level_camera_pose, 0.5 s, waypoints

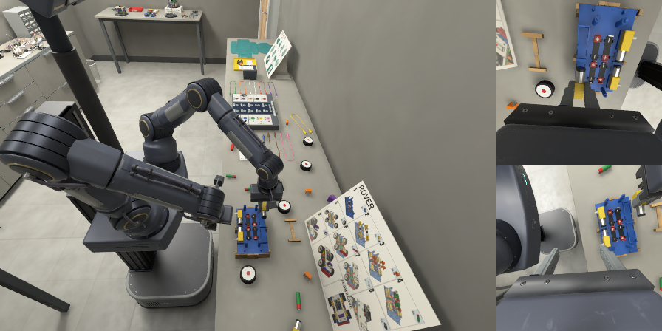R -81 659 399, -2 92 38, 100 5 -7, 80. L 91 737 499, 1 100 0, -100 1 -4, 17. Base. Camera 853, 3 71 70, 100 -4 0
R480665350498592538600505493080 L523684375501600500400501496017 B500500500

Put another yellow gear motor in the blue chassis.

R475666336499600503594499533080 L522686375500600499400500496000
